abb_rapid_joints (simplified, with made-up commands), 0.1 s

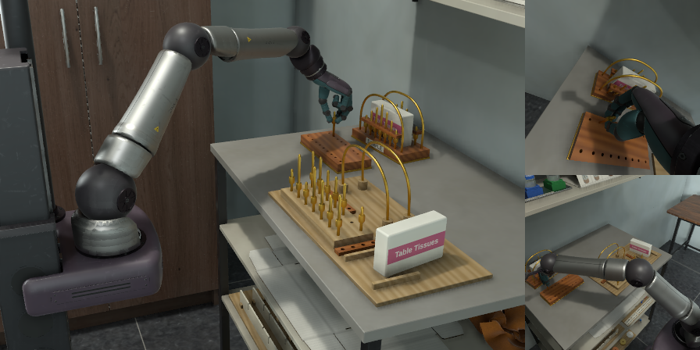R joints -37 48 -11 51 -18 55 48, 689 315 78, 0 1 -100, 98 -18 -1, 4, tips 15 37 124, 24 57 125, 7 55 125, -10 43 56, -22 42 51. Torso joints 503. Base. Camera -50 -1226 668, 30 86 -41, 94 -33 0
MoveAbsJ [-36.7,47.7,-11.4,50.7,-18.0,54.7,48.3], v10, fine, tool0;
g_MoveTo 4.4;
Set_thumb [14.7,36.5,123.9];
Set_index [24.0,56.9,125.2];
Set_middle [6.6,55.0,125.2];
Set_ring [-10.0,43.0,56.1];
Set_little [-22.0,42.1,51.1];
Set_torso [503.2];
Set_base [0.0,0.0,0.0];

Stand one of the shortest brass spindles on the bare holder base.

MoveAbsJ [-36.7,47.9,-11.4,50.7,-18.0,54.4,48.3], v20, fine, tool0;
g_MoveTo 0.0;
Set_thumb [15.2,43.6,121.8];
Set_index [22.6,51.5,123.4];
Set_middle [6.6,52.7,124.1];
Set_ring [-10.1,43.2,56.0];
Set_little [-21.5,41.7,51.5];
